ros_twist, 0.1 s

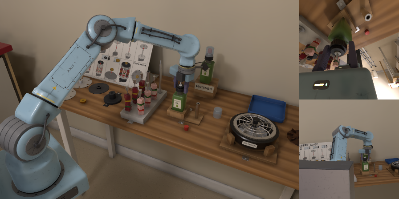R 673 -105 142, 0 0 -100, -3 -100 0, 47. Base. Camera -34 -664 701, 55 61 -56, 74 -68 -1

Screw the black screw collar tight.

twist: {linear: {x: 0.043, y: 0.016, z: 0.006}, angular: {x: -0.03, y: -0.04, z: 2.12}}
gripper: {position: 0.047}
cmd_vel: {linear: {x: 0.000, y: 0.000}, angular: {z: 0.00}}
